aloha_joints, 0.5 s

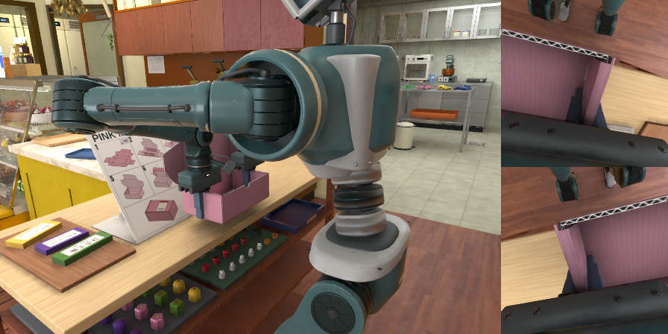R joints 76 38 -95 124 73 -86 87, 329 -107 55, 0 0 -100, -1 100 0, 9. L joints 93 34 -112 125 80 -72 92, 327 103 55, 0 0 -100, -1 100 0, 9. Torso joints 432. Base. Camera -262 702 430, 56 -78 -29, -81 -58 -2
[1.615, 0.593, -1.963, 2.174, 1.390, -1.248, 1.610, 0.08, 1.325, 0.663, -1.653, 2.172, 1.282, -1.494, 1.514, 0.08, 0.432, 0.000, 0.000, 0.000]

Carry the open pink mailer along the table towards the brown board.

[1.616, 0.589, -1.963, 2.173, 1.390, -1.251, 1.609, 0.05, 1.326, 0.663, -1.653, 2.172, 1.283, -1.495, 1.510, 0.06, 0.432, -0.002, 0.070, 0.000]
